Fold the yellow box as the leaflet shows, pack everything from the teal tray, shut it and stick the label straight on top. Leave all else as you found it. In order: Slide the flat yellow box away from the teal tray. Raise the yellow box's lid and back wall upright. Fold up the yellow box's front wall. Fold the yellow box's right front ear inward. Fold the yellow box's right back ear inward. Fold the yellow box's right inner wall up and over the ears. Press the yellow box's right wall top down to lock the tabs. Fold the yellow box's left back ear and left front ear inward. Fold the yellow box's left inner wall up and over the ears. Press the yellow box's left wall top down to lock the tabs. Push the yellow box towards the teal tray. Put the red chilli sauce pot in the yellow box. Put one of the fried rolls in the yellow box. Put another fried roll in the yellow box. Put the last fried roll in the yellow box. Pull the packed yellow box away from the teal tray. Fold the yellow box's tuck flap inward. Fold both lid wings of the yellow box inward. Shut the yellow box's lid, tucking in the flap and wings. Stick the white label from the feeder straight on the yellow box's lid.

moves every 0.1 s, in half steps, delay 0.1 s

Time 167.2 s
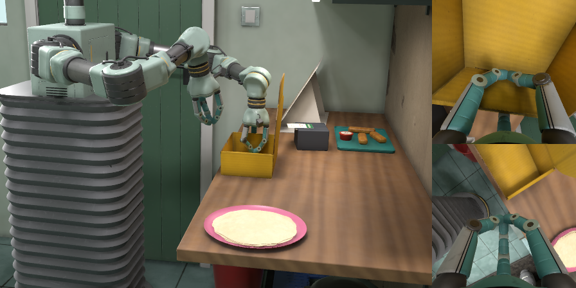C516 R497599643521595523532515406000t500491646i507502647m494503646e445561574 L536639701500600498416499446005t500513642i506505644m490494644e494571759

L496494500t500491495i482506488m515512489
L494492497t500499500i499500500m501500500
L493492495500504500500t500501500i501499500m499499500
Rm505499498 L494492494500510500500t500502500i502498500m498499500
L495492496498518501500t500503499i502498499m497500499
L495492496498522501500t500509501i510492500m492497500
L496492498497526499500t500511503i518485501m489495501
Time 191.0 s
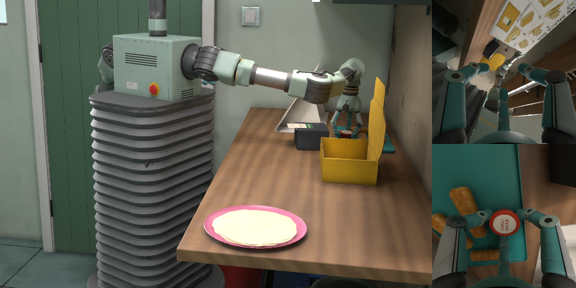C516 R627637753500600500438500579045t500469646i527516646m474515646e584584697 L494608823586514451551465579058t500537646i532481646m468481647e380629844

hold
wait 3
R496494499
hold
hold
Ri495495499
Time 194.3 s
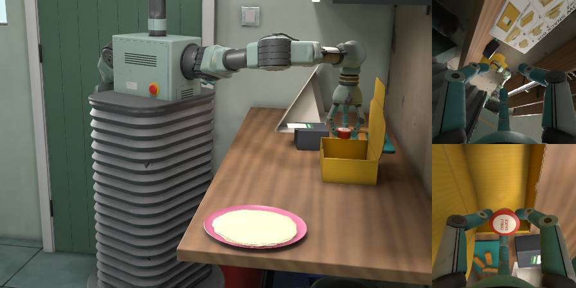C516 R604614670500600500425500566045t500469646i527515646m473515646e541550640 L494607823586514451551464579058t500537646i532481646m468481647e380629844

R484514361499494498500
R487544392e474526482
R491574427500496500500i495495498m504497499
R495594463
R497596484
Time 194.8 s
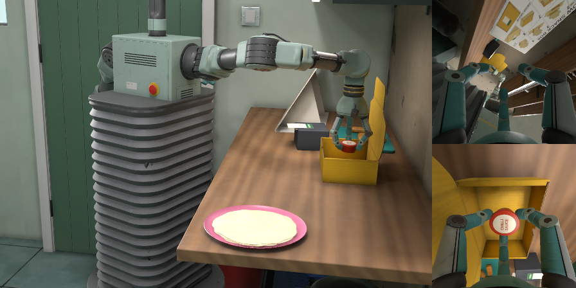C516 R602620646500600500423500564045t500469646i527515646m473515646e533551636 L494608823586514451551464579058t500537646i532481646m468481647e380629844

R497580497
R496562499
R496538499
R497518499
hold
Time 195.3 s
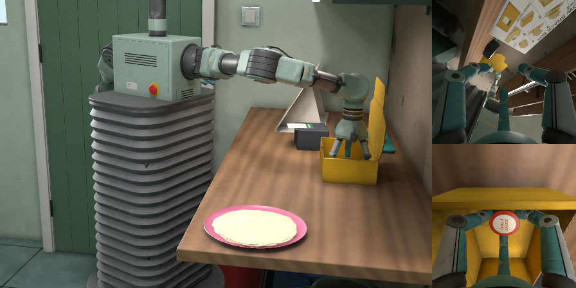C516 R602635645500600500422500563045t500469646i527515646m473515646e534558635 L494608823586514451551465579058t500537646i532481646m468481647e380629844

hold
hold
Rt500504499i497496499m503498499
Rt500501500i499499500m501499500
Rt500499500i501500500m499500500
Rt500498500i502501500m498501500
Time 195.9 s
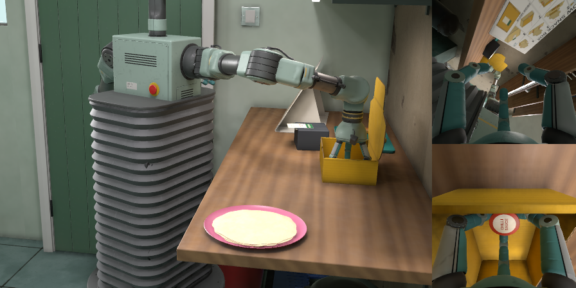C516 R602636644500600500422500563046t500469647i527515647m473515646e535559635 L494608823586514451551465579058t500537646i532481646m468481647e380629844

Rt500497500i503502500m497502500
Rt500496500i504502500m496502500
Rt500496500i504502500m496503500
Ri502502500
hold
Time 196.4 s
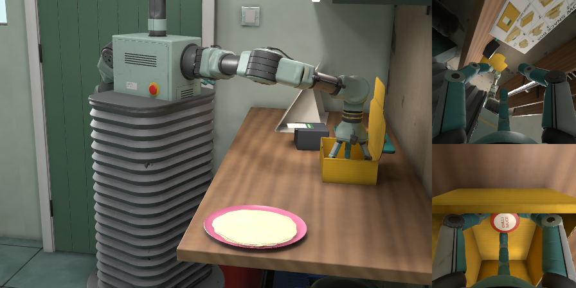C516 R602636644500600500422500563057t500464647i532518647m469517647e535559635 L494608823586514451551465579058t500537646i532481646m468481647e380629844

hold
R498494501
R498472501
R498444501
R496408501e490460501
R496386508t500497500i503501500m498502500e489448504
R499388539500496500500e499452509
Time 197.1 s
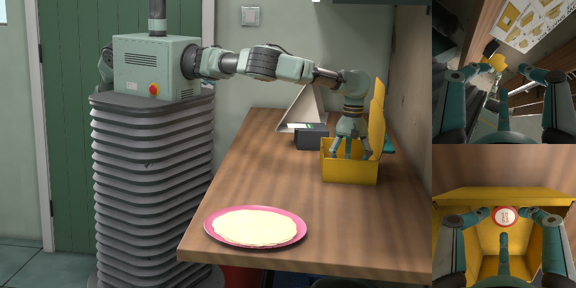C516 R602630645500600500422500563058t500463647i532519647m468518646e534555636 L494608823586514451551465579058t500537646i532481646m468481647e380629844

R504408577500492500500m498501500
R508442616500488500500i501501500
R509472639500486500500
R509492650500484500500
R510498654500484500500e565514534
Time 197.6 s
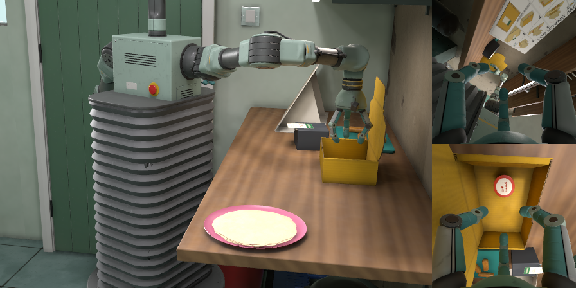C516 R603614659500600500419500559064t500460647i534520647m466520646e536548638 L494608823586514451551465579058t500537646i532481646m468481647e380629844

R511500655500484500500e574522540
R511500655502484499500
R512502657502484499500
R517502655502482499500
R527502654500482500500
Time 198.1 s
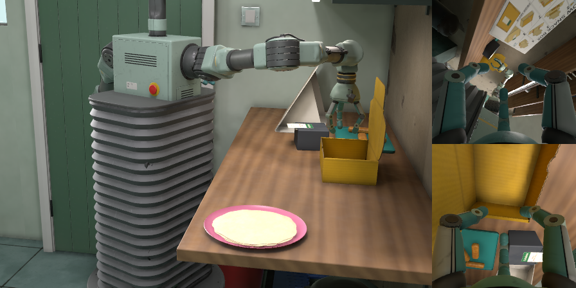C516 R606615688500600500414500550064t500460647i534520647m466520646e550551646 L494608823586514451551465579058t500537646i532481646m468481647e380629844

R540502649500480500500
R559504640500480500500
R573506633502478499500
R586506627502478499500
R592506622502478499500e588596647
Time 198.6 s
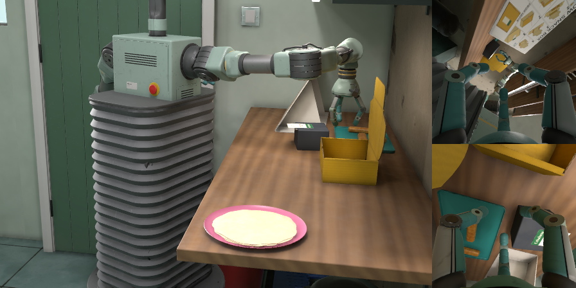C516 R615616717500600499408501538064t500460647i534520647m466520646e569561663 L494608823586514451551465579058t500537646i532481646m468481647e380629844

R595506619500480500500e575578658
R594506615500480500500e563540660
R583502602499480498500e549506644
R567498580499484498500e534488618
R543494550e519484578
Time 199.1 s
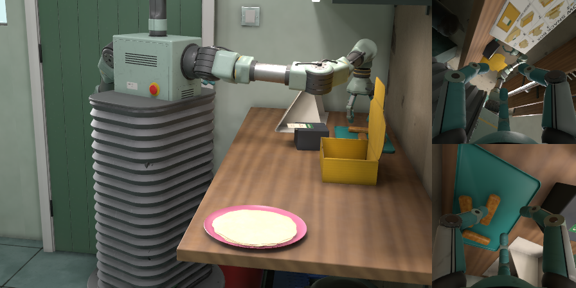C516 R633618739499600500403499525064t500460647i534520647m466520646e584575692 L494608823586514451551465579058t500537646i532481646m468481647e380629844

R523494524
hold
hold
hold
hold
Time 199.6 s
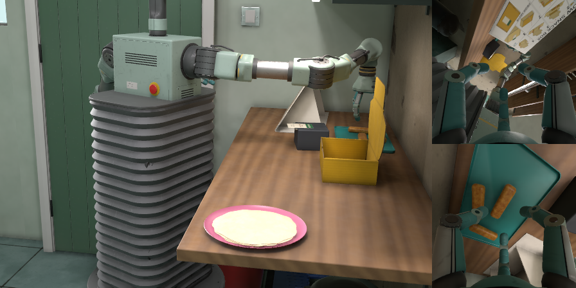C516 R639618746500600500402500521064t500460647i534520647m466520646e586572701 L494608823586514451551464579058t500537646i532481646m468481647e380629844

R496516499
R496536499
R496560499
R496572499
R496572499
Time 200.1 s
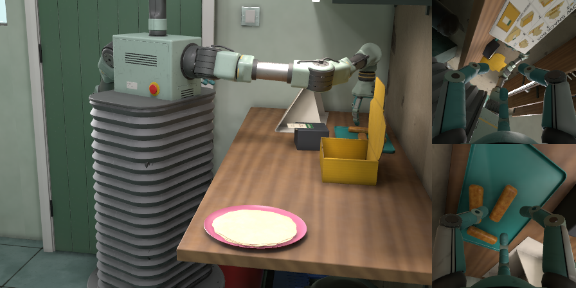C516 R639624746500600500402500521064t500460647i534520647m466520646e586575701 L494608823586514451551465579058t500537646i532481646m468481647e380629844

R496564499
R496554499
R496546499t500504500i496498500m504498500
R497532499t500505500
Rt500505500i496497500m504498500
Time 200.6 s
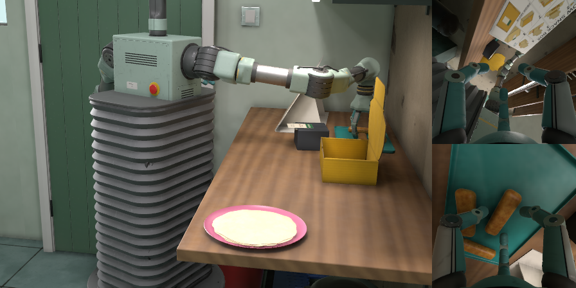C516 R639636746500600500402500521061t500462647i533519647m467519646e585580700 L494608823586514451551465579058t500537646i532481646m468481647e380629844

Rt500505500i496497500m504498500
Rt500505500i496497500m504498500
Rt500505500i495498500m504498500
Rt500505500i495498500m504497500
Rt500505500i495498500m504497500
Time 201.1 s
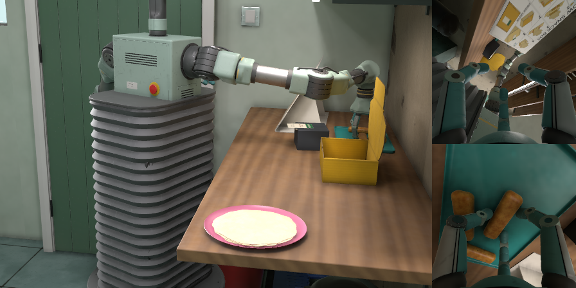C516 R639638746500600500402500521047t500469647i527516647m472516646e585581700 L494608823586514451551465579058t500537646i532481646m468481647e380629844

Rt500500499i495497500m504497500
Rt500499500i500499500m504497500
Rm505497500
Rm505497500
Rt500504499i496497499m503498499
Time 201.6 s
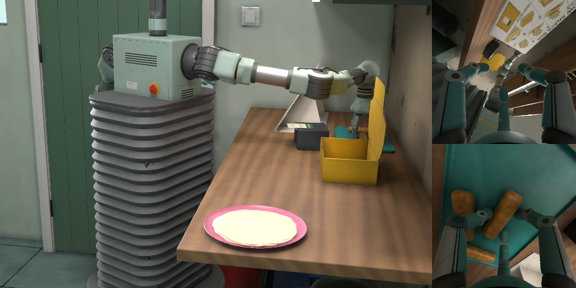C516 R639638746500600500402500521042t500468647i525515647m477514647e585581700 L494608823586514451551465579058t500537646i532481646m468481647e380629844

Rt500505498i494496498m503498498
Rt500506498i493496498m503497498
Ri496497499
Rt500504499
Rm502497499
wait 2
R498474501
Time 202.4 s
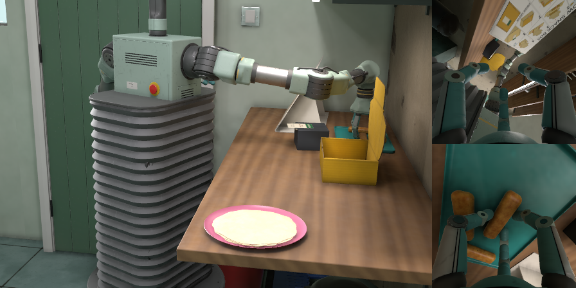C516 R639638746500600500402500521036t500470646i521513646m479513646e585581700 L494608823586514451551465579058t500537646i532481646m468481647e380629844

R497450499
R497412499t500504499i499497499m501497499
R494388494500504500500
R475384473500522500500
R451398447500542500500
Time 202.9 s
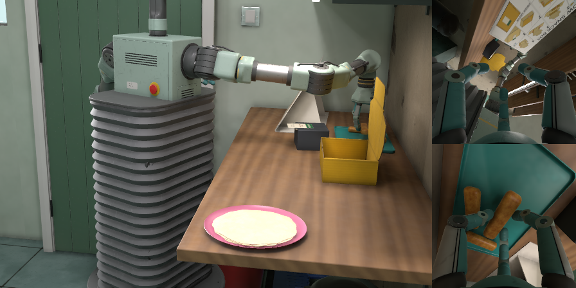C516 R639626746500600500402500522036t500471646i521512646m479512646e586577700 L494608823586514451551465579058t500537646i532481646m468481647e380629844

R428430422500564500500
R413458404500578500500
R403480395500586500500
R402490391500588500500
R402492386501590502500
